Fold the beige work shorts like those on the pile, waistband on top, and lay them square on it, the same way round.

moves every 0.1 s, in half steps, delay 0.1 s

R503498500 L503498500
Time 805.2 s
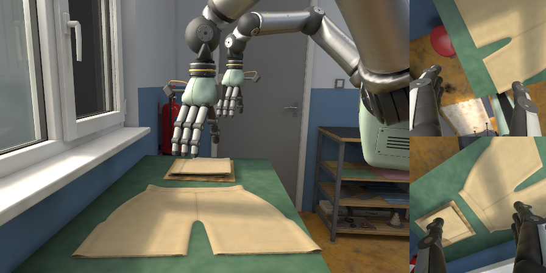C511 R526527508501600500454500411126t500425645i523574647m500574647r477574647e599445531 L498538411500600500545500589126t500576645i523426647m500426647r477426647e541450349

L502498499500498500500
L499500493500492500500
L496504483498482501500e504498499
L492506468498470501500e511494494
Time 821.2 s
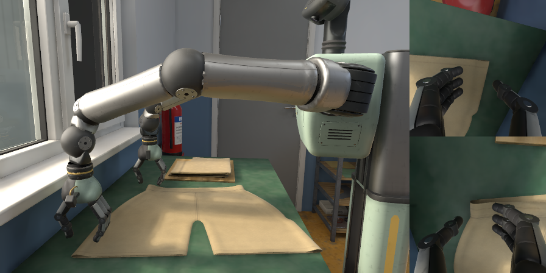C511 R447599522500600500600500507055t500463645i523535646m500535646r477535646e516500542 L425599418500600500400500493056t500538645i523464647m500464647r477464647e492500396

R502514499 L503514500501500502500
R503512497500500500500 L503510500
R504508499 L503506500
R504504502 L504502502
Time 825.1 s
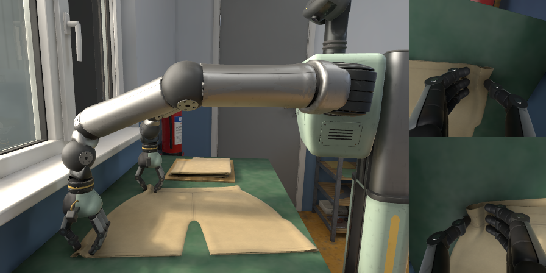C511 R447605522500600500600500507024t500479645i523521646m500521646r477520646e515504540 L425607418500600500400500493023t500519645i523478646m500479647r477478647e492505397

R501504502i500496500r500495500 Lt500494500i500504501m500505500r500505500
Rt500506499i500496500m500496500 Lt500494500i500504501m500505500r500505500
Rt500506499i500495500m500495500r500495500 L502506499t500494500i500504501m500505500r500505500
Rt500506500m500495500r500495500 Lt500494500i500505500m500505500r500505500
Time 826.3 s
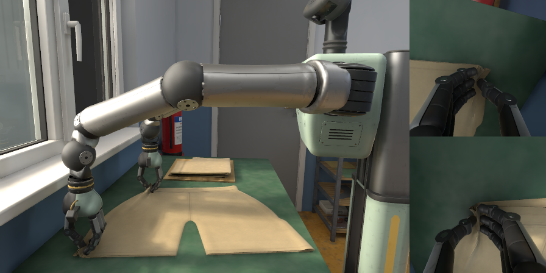C511 R447605522500600500600500507004t500489646i523509647m500510647r477508647e515504540 L425607418500600500400500493002t500507646i523491647m500487648r477492647e492505398

Ri500494500r500493499 L503504497i500502499r500506499
Ri500493499r500493499 Lt500496498i500503499m500502499r500505499
Rt500505498i500497499m500498499r500497499 L502506499t500484492i500509496m500508497r500508496
R501504502t500517492i500492496m500491497r500492496 Lt500474484i500515493m500514494r500513493
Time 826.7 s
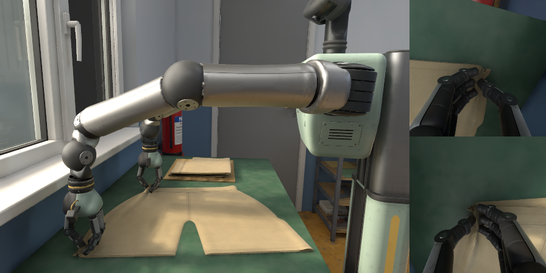C511 R447605522500600500600500507005t500487646i523506648m500510647r477504648e515504540 L425607418500600500400500493002t500508646i523493647m500488647r477495648e492505397

Rt500528485i500486493m500485494r500487493 Lt500468479i500518491m500518492r500516491
Rt500533480i500483491m500482492r500483491
R504504502 Lt500471480i500509495
Rt500530481 Li500505498
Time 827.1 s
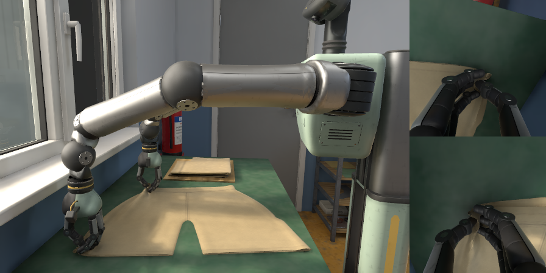C511 R447605522500600500600500507002t500491645i523495642m500511647r477501646e515504540 L425607418500600501400500494000t500503644i523507640m500486647r477501644e492505397

Ri500497499 L505506496t500473481i500501500
hold
hold
R504506502
hold
Rm500480492
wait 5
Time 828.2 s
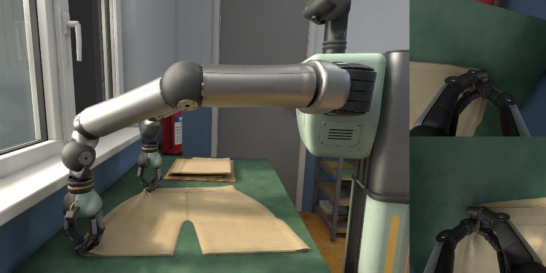C511 R447605522499600500600501507002t500492645i523490640m500511647r477501646e515504540 L425607418500600501400500494000t500503644i523509639m500486646r477501644e492505397

hold
hold
hold
R504504502
hold
hold
R504506502
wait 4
R504504502
hold
hold
R505500503 L507496497
R505496503500502500500 L509484498497498500500
R505492503 L510470500497498503500
R505488503500502503500 L514458501
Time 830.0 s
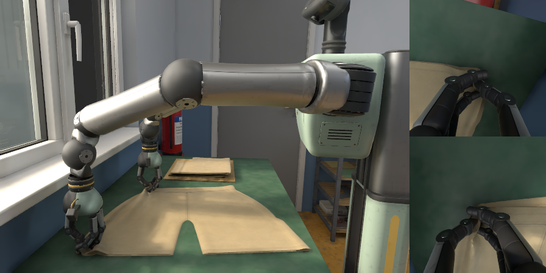C511 R447605522500600500600500507002t500492645i523490640m500512647r477501646e516503541 L425604418499600499400499493000t500502644i523509639m500486647r477501644e492502395

R507482502499502506500 L518454501500500503500
R507480502499500506500 L520452499501500504500
R507480502501500504500 L521448501499500506500
R507480502501500504500 L524448501
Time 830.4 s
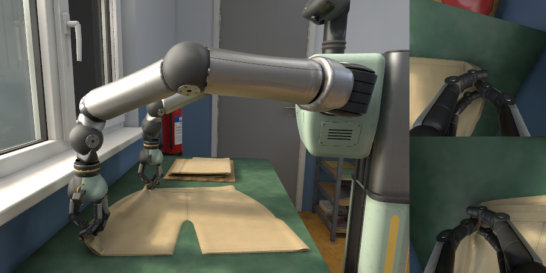C511 R448601522496600500600504506002t500493645i523490640m500512647r477501645e517499546 L429594418496600499400496493000t500502644i523509639m500485647r477502644e495495387

R508480501499500506500 L528446503500498503500
R510480502 L531448503499500506500
R510480502498500504500 L535446502499500506500
R511480501499500506500 L538448503
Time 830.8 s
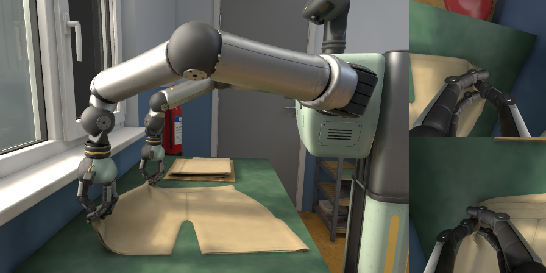C511 R449597522493600500600507507002t500493645i523490640m500512647r477501645e518496550 L435583419492600499401492493000t500502644i523509639m500485647r477502643e499488379

R511478501499502506500 L541452503500500503500
R510478502499502506500 L542454504499500506500
R511480501499500506500 L544456503499500506500e520474476
R514480501 L544458503e520466484
